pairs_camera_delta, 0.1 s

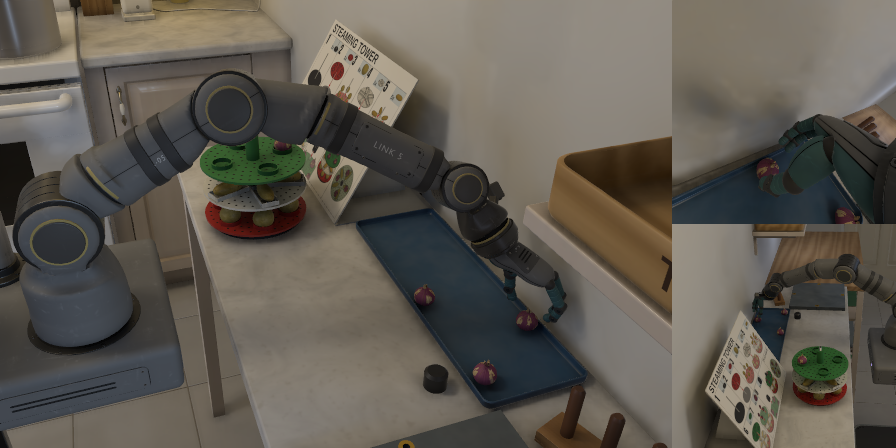R 282 113 936, 16 72 68, 77 34 -54, 47, tips 13 9 105, 18 69 105, 4 68 105. Base. Camera 639, 1 -85 -53

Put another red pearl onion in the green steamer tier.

position x=-1 y=+17 z=+11 grip=-8 thumb thumb_x=+0 thumb_y=+4 thumb_z=-1 index index_x=+0 index_y=-5 index_z=+0 middle middle_x=+0 middle_y=-5 middle_z=-1 | base forward=+0 left=+0 turn_left=+0.0
